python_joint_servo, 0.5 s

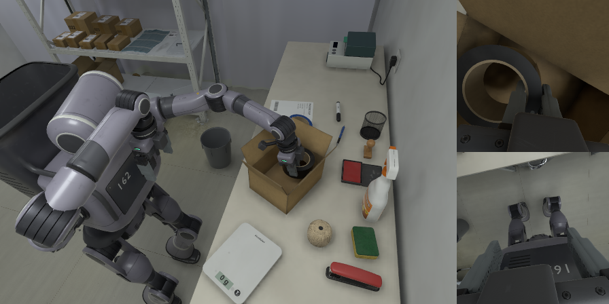R joints 139 12 -88 92 -41 98 -95, 279 -10 332, 0 0 -100, 0 -100 0, 94. L joints 99 22 -97 53 90 -82 21, 635 228 112, 22 5 -97, -15 -98 -8, 22. Torso joints 340. Camera 691 -423 915, -29 62 -73, 94 31 -11
right.servo_j([2.427, 0.201, -1.537, 1.611, -0.717, 1.714, -1.650])
right.gripper.move(0.094)
left.servo_j([1.729, 0.389, -1.700, 0.923, 1.571, -1.434, 0.372])
left.gripper.move(0.022)
torso.move(0.340)

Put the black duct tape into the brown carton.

right.servo_j([2.427, 0.202, -1.537, 1.612, -0.716, 1.713, -1.649])
left.servo_j([1.633, 0.396, -1.745, 0.948, 1.538, -1.317, 0.407])
left.gripper.move(0.014)
